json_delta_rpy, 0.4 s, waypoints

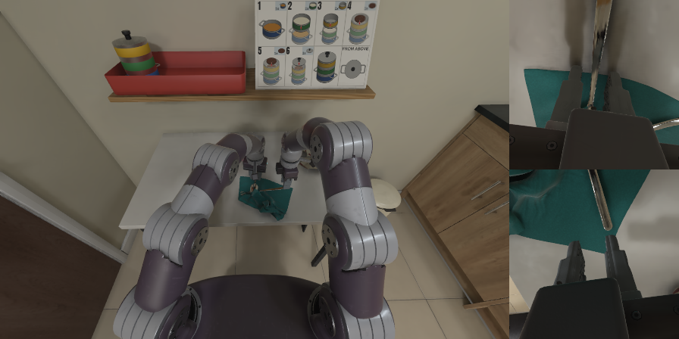R 505 -129 61, 0 -1 -100, 100 10 0, 25. L 579 -5 18, 13 -2 -99, -19 -98 -1, 26. Base. Head 0 48. Camera 22 -1 685, 67 0 -74, 0 -100 0

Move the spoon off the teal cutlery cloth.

{"right": {"position": {"x": -0.3, "y": 0.1, "z": 0.1}}, "left": {"position": {"x": 3.9, "y": -0.4, "z": 1.2}}}
